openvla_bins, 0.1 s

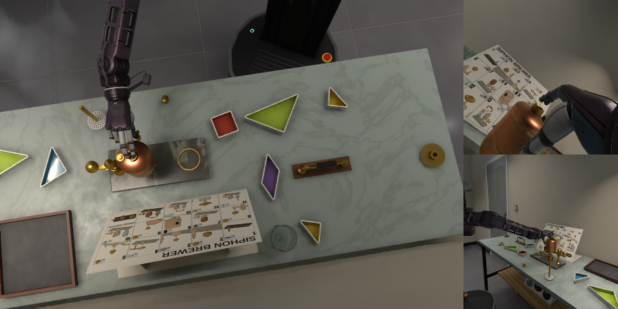R -263 -31 1083, 8 76 64, 9 64 -76, 81, tips 13 -9 104, 20 84 106, 5 87 105, -9 34 55, -18 33 50. Base. Camera 1266, 0 -18 -98

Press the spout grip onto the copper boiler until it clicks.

128 128 130 128 128 128 245 128 126 127 128 129 128 128 129 128 128 128 128 128 127 128 128 128 128
